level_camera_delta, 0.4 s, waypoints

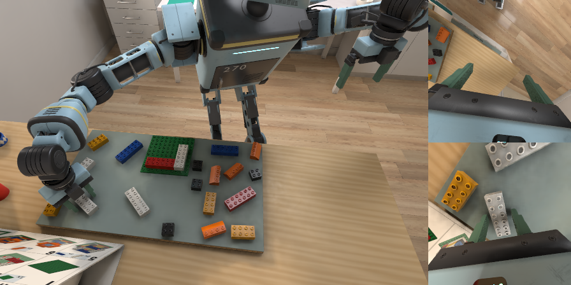R -391 646 306, -1 100 0, 60 0 80, 49. L 412 404 559, 0 100 0, 97 0 24, 110. Base. Camera 683, 0 77 63, 100 0 0

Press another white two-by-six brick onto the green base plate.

R500502500499500501471 L499500500 B500500500
